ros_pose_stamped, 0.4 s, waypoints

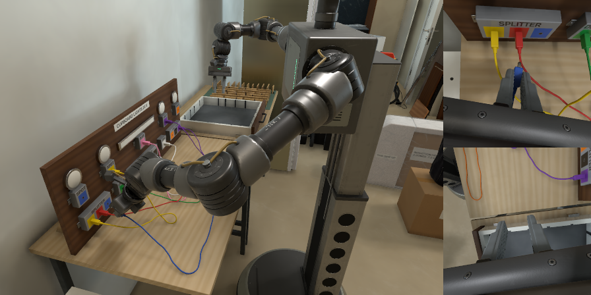R 402 -469 1101, 4 27 -96, 99 -12 0, 32. L 666 269 940, 55 -26 -80, -43 -90 0, 12. Base. Camera 298 962 1572, 6 -87 -49, -100 -6 0
right_pose: {position: {x: 0.4024, y: -0.4687, z: 1.1013}, orientation: {x: -0.740, y: -0.658, z: -0.104, w: 0.090}}
right_gripper: {position: 0.0318}
left_pose: {position: {x: 0.6660, y: 0.2687, z: 0.9404}, orientation: {x: 0.925, y: -0.209, z: 0.310, w: 0.069}}
left_gripper: {position: 0.0117}
base: {forward: 0.0000, left: 0.0000, turn_left: 0.000}

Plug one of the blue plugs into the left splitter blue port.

right_pose: {position: {x: 0.4030, y: -0.4689, z: 1.1009}, orientation: {x: -0.740, y: -0.658, z: -0.104, w: 0.090}}
left_pose: {position: {x: 0.6980, y: 0.2170, z: 0.9200}, orientation: {x: 0.943, y: -0.097, z: 0.315, w: 0.033}}
left_gripper: {position: 0.0000}
base: {forward: 0.0001, left: 0.0000, turn_left: 0.000}
